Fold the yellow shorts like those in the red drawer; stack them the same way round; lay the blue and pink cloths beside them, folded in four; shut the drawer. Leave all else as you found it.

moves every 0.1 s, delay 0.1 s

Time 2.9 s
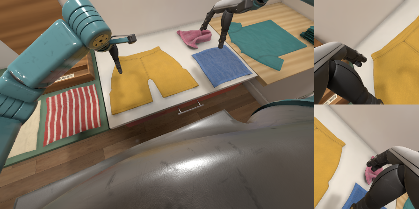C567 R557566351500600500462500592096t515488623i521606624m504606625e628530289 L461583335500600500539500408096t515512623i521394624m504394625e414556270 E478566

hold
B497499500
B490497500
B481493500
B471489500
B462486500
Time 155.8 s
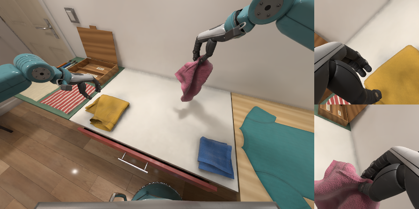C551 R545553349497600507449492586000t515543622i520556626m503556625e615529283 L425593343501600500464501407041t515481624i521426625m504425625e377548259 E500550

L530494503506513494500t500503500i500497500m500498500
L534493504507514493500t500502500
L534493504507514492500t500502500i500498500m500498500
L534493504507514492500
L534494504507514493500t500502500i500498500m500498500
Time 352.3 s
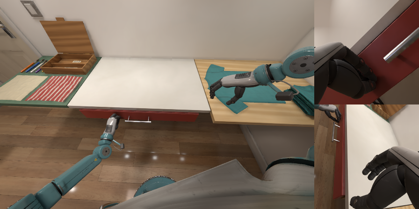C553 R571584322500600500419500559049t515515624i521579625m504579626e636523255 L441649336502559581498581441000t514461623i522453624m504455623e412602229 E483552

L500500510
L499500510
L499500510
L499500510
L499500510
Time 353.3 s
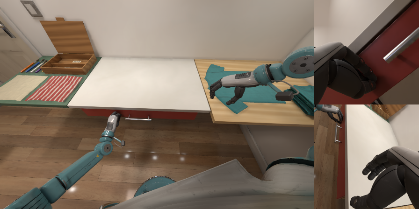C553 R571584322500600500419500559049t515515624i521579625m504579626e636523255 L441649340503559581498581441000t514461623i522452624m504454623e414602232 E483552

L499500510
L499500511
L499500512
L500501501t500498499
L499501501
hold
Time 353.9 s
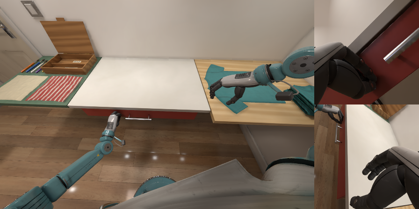C553 R571584322500600500419500559049t515515624i521579625m504579626e636523255 L441649340502559581498581442000t514462623i522452624m504454623e414602232 E483552

Lm499495502
hold
Li501496502
L499499502
L499499497t499500500i501495502m499494502
L498498490t499504501i502491502m499491503
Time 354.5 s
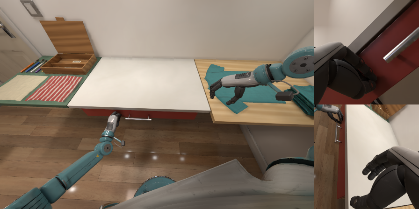C553 R571584322500600500419500559049t515515624i521579625m504579626e636523255 L441649340503559581498581441000t514461622i522452625m503453623e414602232 E483552

L497496479t500507501i502488502m499489502
L497495471i500492500m501493500
L496494469t501508501i499491500m501491500
L496493470499500500500t501503501i498497500m501496500
L495491471t501506500i498494499m500493500
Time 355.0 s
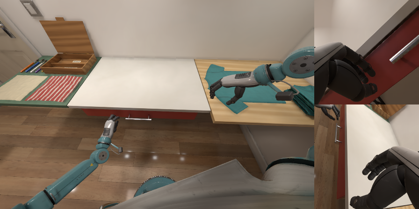C553 R571584322500600500419500559049t515515624i521579625m504579626e636523254 L440647329503559581498581441014t514468624i523439626m503440625e408601221 E483552

L495490472498501500500t501502500i499498499m500497500
L494488472t500507500i499493499m500493500
L494486473499500500500t500502500i500497500m501497500
L493484474499500500500t500507500i500493500m501493500
L493483474498500500500t501502500i500498500m500497499
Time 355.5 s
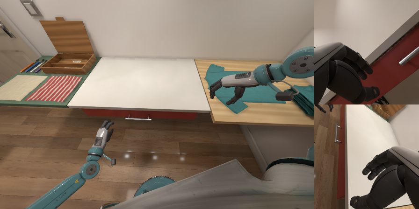C553 R571584322500600500419500559049t515515624i521579625m504579626e636523254 L437641314503561579498579439029t514475624i521431625m504432626e400597208 E483552

L491481475t501507501i500493500m500493500
L491480476499500500500t501502500i500498500m500498500
L492481479499500500500t500507500i500493500m500493500
L493483482499500500500t500502500i500499500m500498500
L494487487499500500500t500507500i500494500m500494500
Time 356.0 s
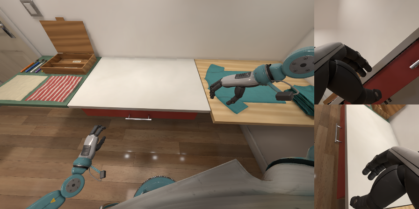C553 R571584322500600500419500559049t515515624i521579625m504579626e636523254 L433631301503563577498577437042t515481624i522425625m504425625e391587197 E483552

L496491491t500511500i500490500m500490500
L498495496t500512500i500488500m500489500
L499498499m500492500
hold
L500500500
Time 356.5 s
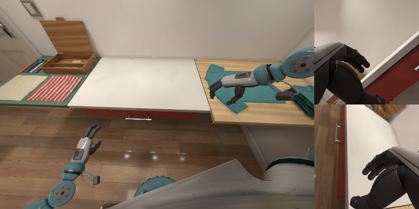C553 R571584322500600500419500559049t515515624i521579625m504579626e636523254 L431627297503564577498577436068t515494624i522412626m504412625e388582194 E483552

hold
hold
hold
hold
hold
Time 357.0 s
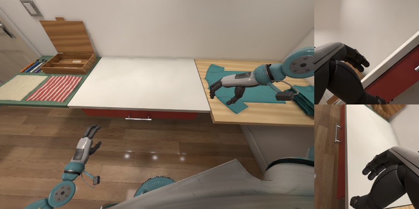C553 R571584322500600500419500559049t515515624i521579625m504579626e636523254 L431627297503564577498577436070t515496624i522411625m504411625e388582194 E483552

hold
hold
hold
hold
hold
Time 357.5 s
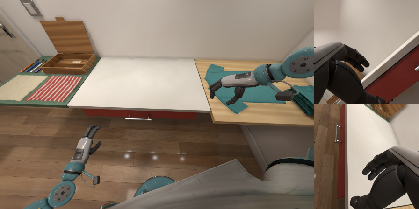C553 R571584322500600500419500559049t515515624i521579625m504579626e636523254 L431627297503564577498577436070t515496624i522411625m504411625e388582194 E483552

done
